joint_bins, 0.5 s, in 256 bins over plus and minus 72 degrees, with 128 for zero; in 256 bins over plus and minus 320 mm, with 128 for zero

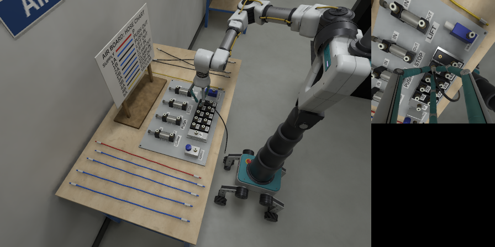R joints 76 33 -98 115 73 -82 -94, 488 -51 940, 0 0 -100, -100 3 0, 18, tips 0 -16 200, 13 8 199, -13 8 200. Torso joints 490. Base. Camera 331 692 1841, 17 -53 -83, -95 -30 -1

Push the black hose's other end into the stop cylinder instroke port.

136 130 135 134 139 120 130 33 128 128 128 128 128 128 128 128 128 128 128 128 128
